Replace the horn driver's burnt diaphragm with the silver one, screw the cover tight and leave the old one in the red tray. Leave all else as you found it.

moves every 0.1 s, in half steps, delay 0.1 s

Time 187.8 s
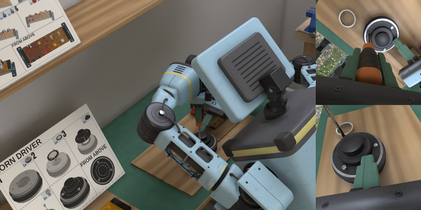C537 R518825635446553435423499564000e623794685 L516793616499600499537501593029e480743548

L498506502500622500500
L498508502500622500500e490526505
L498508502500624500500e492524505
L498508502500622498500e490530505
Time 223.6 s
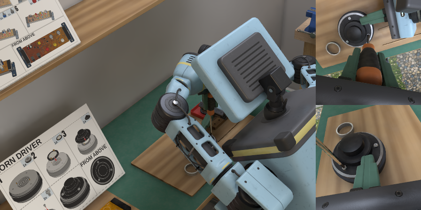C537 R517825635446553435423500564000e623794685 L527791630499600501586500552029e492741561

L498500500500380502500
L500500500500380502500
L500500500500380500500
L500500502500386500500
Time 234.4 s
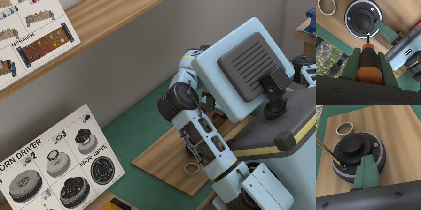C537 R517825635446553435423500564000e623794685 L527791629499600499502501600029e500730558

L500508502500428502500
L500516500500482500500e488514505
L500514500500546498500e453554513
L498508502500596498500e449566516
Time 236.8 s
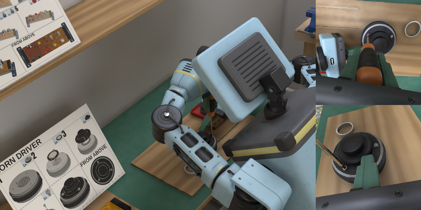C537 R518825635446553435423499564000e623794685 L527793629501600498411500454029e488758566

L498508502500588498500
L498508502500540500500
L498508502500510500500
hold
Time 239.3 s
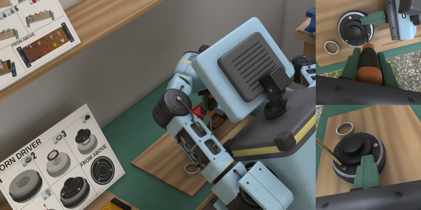C537 R517825635446553435423499564000e623794685 L527792630499600501583501556029e494737560

L500500500500380500500e525466492
L500500500500380500500
L498500500500378502500
L498500500500380502500
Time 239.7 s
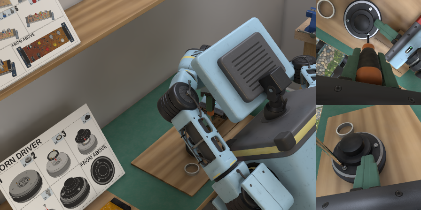C537 R517825635446553435423500564000e623794685 L527791630498600500509501600029e499730558

L500506502500414500500
L500514502
L500514500500528498500e463542509
L498508500500582500500e447566514
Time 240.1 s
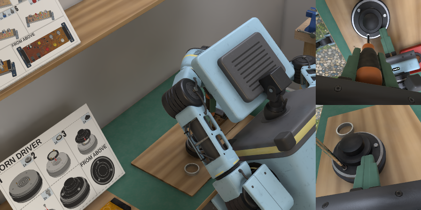C537 R518825635446553435423499564000e623794685 L527793630498600499480500598029e499731559

L498506502500614498500
L498506502498622498500
L498506502500622498500
L498506502500622498500
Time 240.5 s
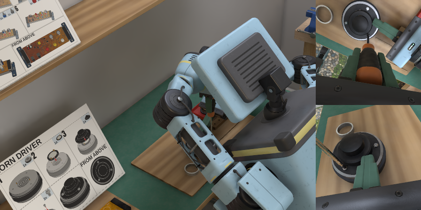C537 R518825635446553435423499564000e623794685 L527793630498600501560501580029e492741561

L498506502500624498500
L498506502500624500500
L500506502500618500500e490524505
L498506502500612498500e494510502
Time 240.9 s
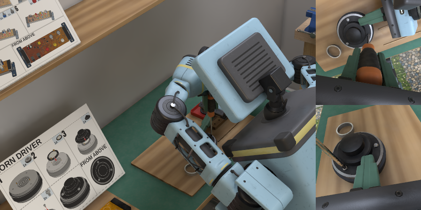C537 R518825635446553435423499564000e623794685 L527793630499600501600500504029e489747562

L498506502500612498500
L498506502500618498500
L500506502500622500500
L498506502500622500500
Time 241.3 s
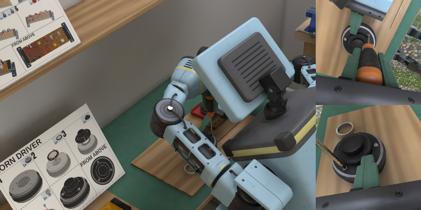C537 R518825635446553435423499564000e623794685 L527793630501600501569500428029e488750563

L498506502500622498500
L498506502500624498500e496518504
L498506502500624498500
L498506502500624498500
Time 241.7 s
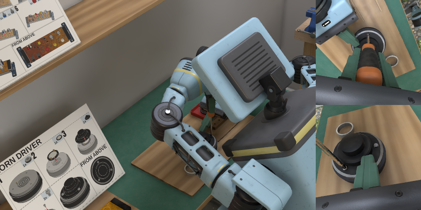C537 R518825635446553435423499564000e623794685 L527793630502600499487500401029e488754565

L498506502500622500500
L498506500500622500500
L498506502500622498500
L498506502500624498500
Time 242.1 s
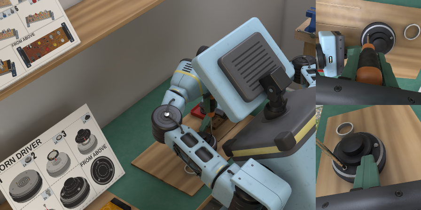C537 R518825635446553435423499564000e623794685 L527793629501600498415500448029e488758566

L498506502500602500500
L498506502500554500500
L498506502500516500500
hold
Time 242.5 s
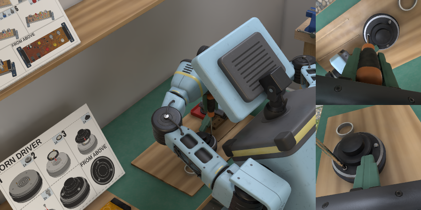C537 R518825635446553435423499564000e623794685 L527793629500600498400500491029e488760567

hold
L498498502e500488496
L498490502500494500500e502478494
L498490502500452500500e501478492
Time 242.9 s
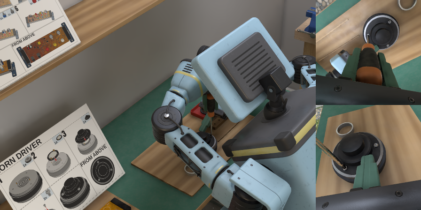C537 R517825635446553435423500564000e623794685 L527792630500600498401500490029e489758567

L500494500500406500500e499482492
L500498500500384500500
L500500502500380500500
L498500502500380502500
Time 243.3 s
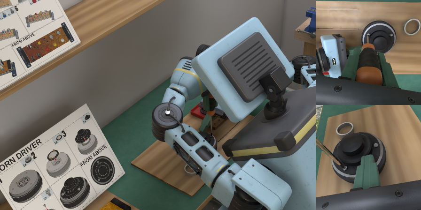C537 R517825635446553435423499564000e623794685 L527792629502600498436500423029e488754565

L500500502500378502500
L500500502500378500500e501478490
L500500502502378500500
L498500502500378502500
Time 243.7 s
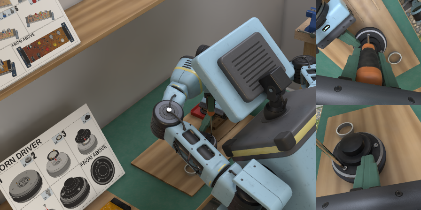C537 R517825635446553435423500564000e623794685 L527792630502600500521500402029e489750563

L498500500500378500500e505472490
L498500502500378500500
L498500500500378500500
L498500502500378500500
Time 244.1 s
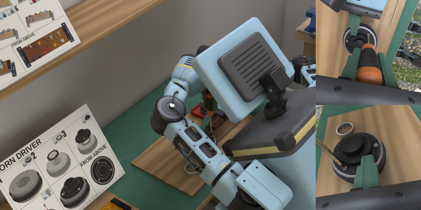C537 R517825635446553435423499564000e623794685 L527792630501600501589500455029e490745562

L498500502500378502500e515468491
L500500500500380502500
L500500500500378502500
L498500502500378500500
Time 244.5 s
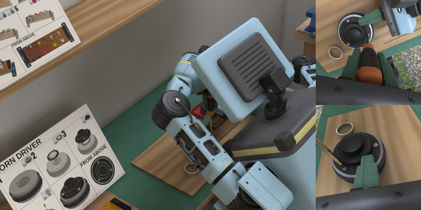C537 R517825635446553435423500564000e623794685 L527792630499600501591501541029e493738560

L498500502500378500500e523468494
L498500500500378502500
L500498500500378502500
L500498500500380500500
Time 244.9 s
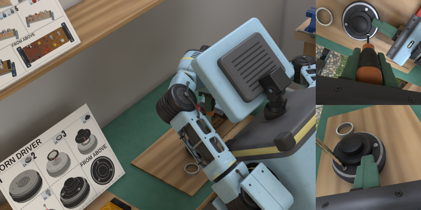C537 R517825635446553435423499564000e623794685 L527792630498600500524501597029e498732559

L498500500500388500500
L498500500500428500500
hold
L500500502500496500500
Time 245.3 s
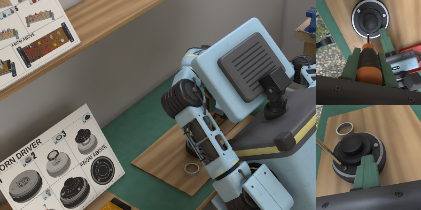C537 R517825635446553435423499564000e623794685 L527792629498600499471500596029e501728558

hold
hold
L498500500
hold
L498506500
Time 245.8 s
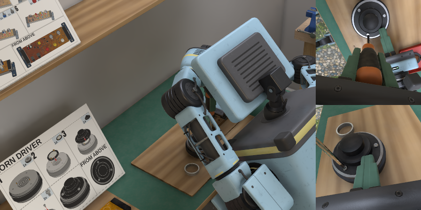C537 R517825635446553435423500564000e623794685 L527792629498600499470500596029e501728558

L500514500
L502516500498524500500e475532510
L500510502498570500500e449568516
L498508502498602498500e451570516
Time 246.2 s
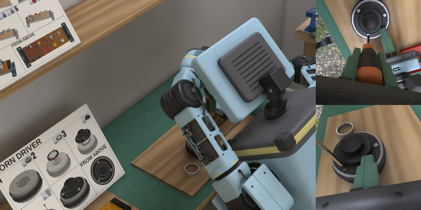C537 R518825635446553435423499564000e623794685 L527793630497600499483500599029e496735560

L496508502498614496500
L498508502500616498500
L500508502500616498500
L500508502500616498500
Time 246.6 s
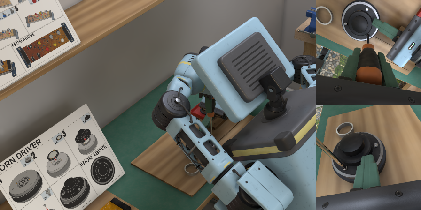C537 R518825635446553435423499564000e623794685 L527793630498600501562501579029e491743562

L500508502500616498500
L500508502500614498500e492518503
L498508502500610498500e494512502
L500508502500608498500
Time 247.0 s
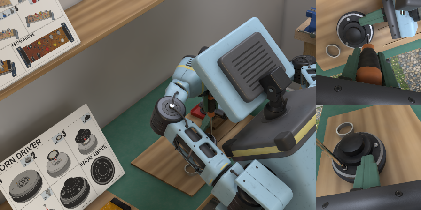C537 R518825635446553435423499564000e623794685 L527793630500600502600500508029e489747562

L500508502500612500500
L500508502500616500500
L498508502500618498500
L498508502500602498500
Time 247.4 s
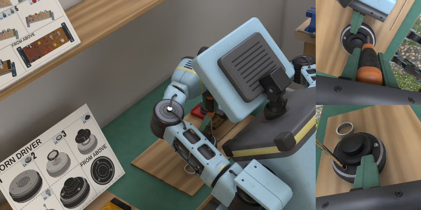C537 R518825635446553435423499564000e623794685 L527793630501600501574500433029e488752564

L498508502500558500500
hold
L498508502500506500500
hold
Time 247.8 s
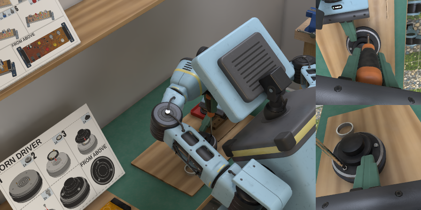C537 R518825635446553435423499564000e623794685 L527793630502600501548500412029e488753564

L500506502500500500500
L500506502500492500500
L500504502500486500500
L498502502
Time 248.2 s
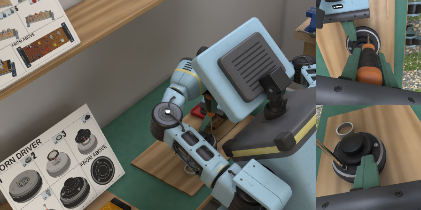C537 R518825635446553435423500564000e623794685 L527793630501600501552500415029e488753564

R504506504502500496510 L498496502500496500500
R513488513502500496506 L498484502
R524468528500500498520 L500468500502500500500
R539452547 L502454500502502500500
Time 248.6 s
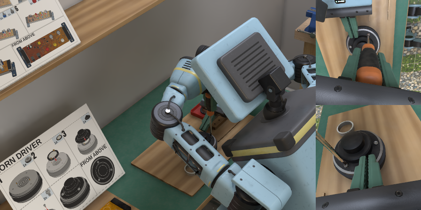C537 R520822638447554435423500564012e626793685 L527790630502600501554500416029e488751564

R550448554502500500521 L502452500504508500500
R551440546502500498500 L502466504512524499500
R546430527502500496507e540462499 L500484504520540499500e480496478
R542416507504500496500 L500500504528552498500
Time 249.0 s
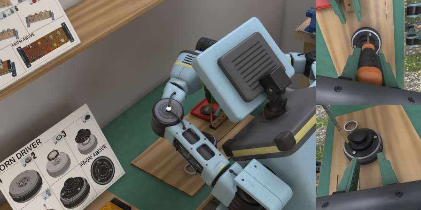C537 R531809648447556436423500564040e636787685 L527783631503600509539507408029e487749561

R539406493506500494507 L504506504532560496500
R537404489506500494500 L506510506534564497500
R533412488504500494503 L506512506534564497500
R523432488502500496500 L508510505534562497500
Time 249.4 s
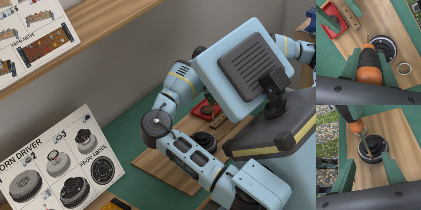C537 R539789646449560439424500564050e640779685 L528785632514594530495531405029e478757555

R509454483502498498500e494478502 L508510503534564499500
R494476477e482484503 L508510503532564498500e468552476
R486490479e482490503 L506508502530556498500e476550478
R489498487 L506502502524544498500e485540487
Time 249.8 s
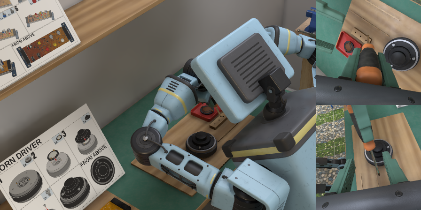C537 R538782642450562439423500564050e638775685 L530786632531585542457552427029e472768550

L504506500514528499500
L502502500506514500500
L502500498502504500500
hold
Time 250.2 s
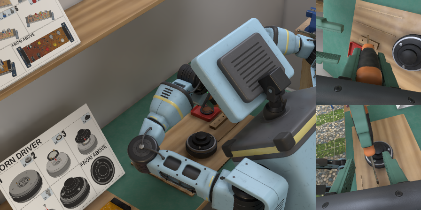C537 R538783641450561439423500564050e637776685 L530787632537582543448557437029e471772549

L500500500
R496504496
R485516483
R476530472
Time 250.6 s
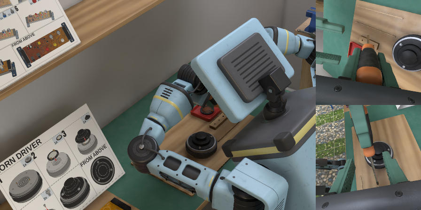C537 R537784640450561439423500564050e636776685 L530787632537582543448557437029e471772549

R472536466
R474534466
R478524474
R485516483
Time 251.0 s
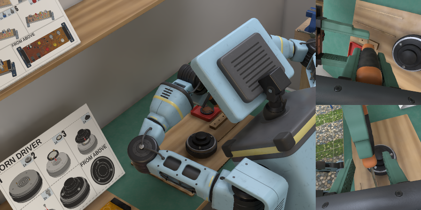C537 R531791633450561439423500564050e631778686 L530787632537582543448557437029e471772549

hold
R498502498
R500500500500500500460
R500500500500500500460
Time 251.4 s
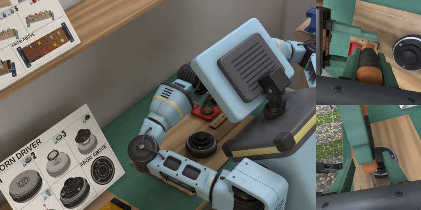C537 R530792632450561439423500564048e630778686 L530787632537582543448557437029e471772549

R500500500500500500460
R500500500500500500467
hold
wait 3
L500500500500500500527
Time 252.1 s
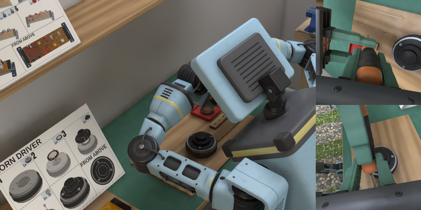C537 R530792632450561439423500564027e630778686 L530787632537582543448557437029e471772549

hold
hold
hold
hold
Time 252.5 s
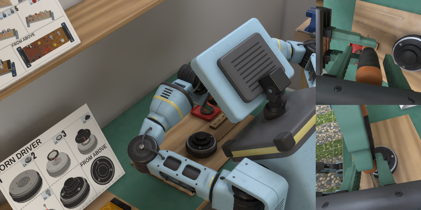C537 R530792632450561439423500564027e630778686 L530787632537582543448557437056e471772549

hold
L496492496
L487472485
L474450472
L463434459
R504504502502500498500 L454434448500500500506
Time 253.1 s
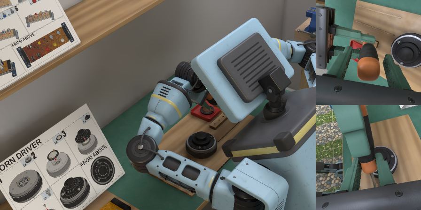C537 R530792632450561439423500564027e630778686 L527780628537582544448557437056e469768544

R510514507509500493500e500484498 L445450436
R517524509517500485500e502482500 L439470427500500500509
R523532512523500482500e498480500 L436482423
R529540516526500478500 L439492427498500500503
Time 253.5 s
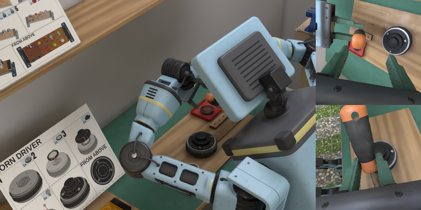C537 R533796634454570445423500564027e630776686 L515770614537582544448558437067e463767530

R533538518528500476500 L454490444
R533540518528500476500 L472494466
R533538520528500476500 L487498485
R533538520530500476500
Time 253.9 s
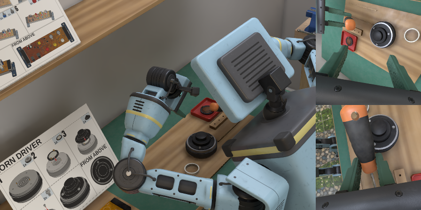C537 R540804637468586461423500564027e628773686 L506768603537582544448557437070e461768521

R531536518530500476500
R531536518528500476500
R533536518528500476500
R533538518528500478500e482486499
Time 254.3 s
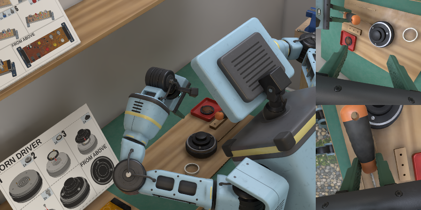C537 R547812642484597480423500564027e624770686 L506768603537582544448557437070e461768521

R531538518526500480500
R525540516521500482500
R517546511515500487500
R510554505509500493500
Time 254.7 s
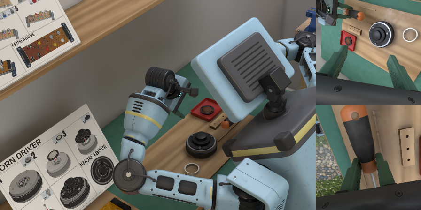C537 R552821645498600498423500564027e620770686 L506768603537582544448557437070e461768521

R504560500
R502558500
R500542500
R500526500500500500500
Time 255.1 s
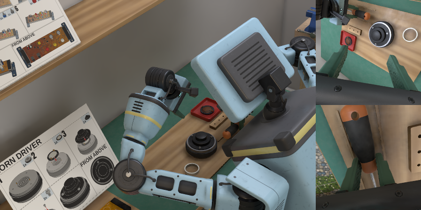C537 R553833646500600500423500564027e619776686 L506768603537582544448557437070e461768521

R500518500
R500514500
hold
R500502500
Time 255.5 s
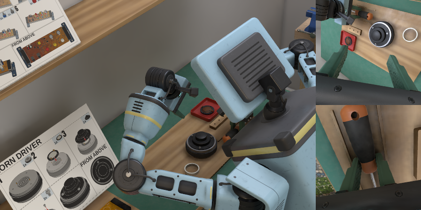C537 R553837646500600500423500564027e619777686 L506768603537582544448557437070e461768521

hold
hold
R500500500500500500518
hold
hold
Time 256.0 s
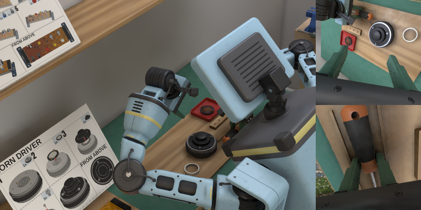C537 R553837646500600500423500564043e619777686 L506768603537582544448557437070e461768521

hold
R500492500e500490500
R500472500e498480498
R500450500e500474498
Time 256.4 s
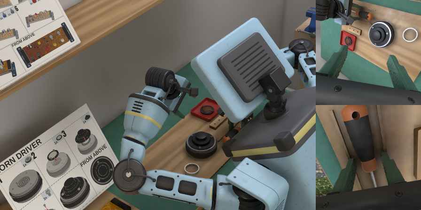C537 R553834646500600500423500564045e619775686 L506768603537582543448557437070e461768521

R500430500e504464498
R504416496500500500509
R513412489
R524418480500500500512
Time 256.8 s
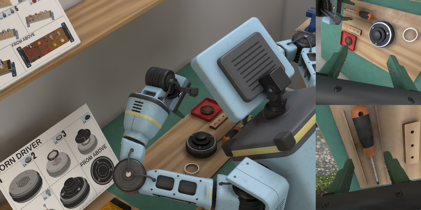C537 R555818645500600500423500564054e620768685 L506768603537582544448557437070e461768521

R528422476
R528432476500500498505
R521450482
R513470489
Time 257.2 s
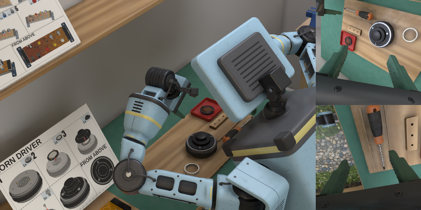C537 R560803640500600501423500564071e622761684 L506768603537582544448557437070e461768521

R506488494
hold
hold
hold
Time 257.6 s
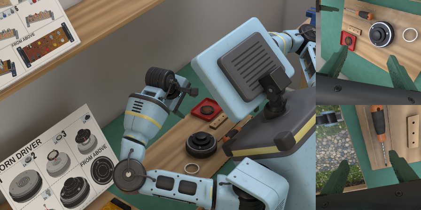C537 R561802639500600500423500564071e622761684 L506768603537582544448557437070e461768521

hold
hold
hold
hold
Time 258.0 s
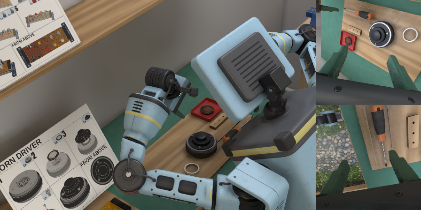C537 R561802639500600500423500564071e622761684 L506768603537582544448557437070e461768521

hold
hold
hold
hold
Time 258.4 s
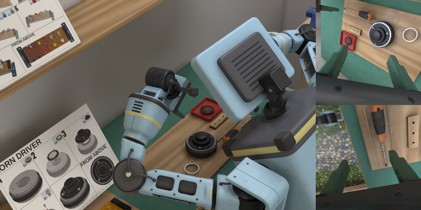C537 R561802639500600500423500564071e622761684 L506768603537582544448557437070e461768521

done
